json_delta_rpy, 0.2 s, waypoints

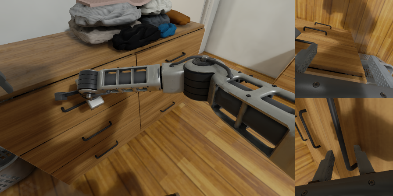R 542 157 138, 54 32 -78, 67 39 63, 39. L 369 304 336, 0 0 -100, -51 86 0, 100. Base. Camera 121 -14 524, 70 -12 -70, -17 -98 0

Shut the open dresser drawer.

{"right": {"position": {"x": -28.3, "y": -16.3, "z": 32.0}, "rotation": {"roll": 0.0, "pitch": 0.1, "yaw": -0.3}, "grip": 0.54}, "left": {"position": {"x": -0.8, "y": -0.4, "z": 0.2}}}
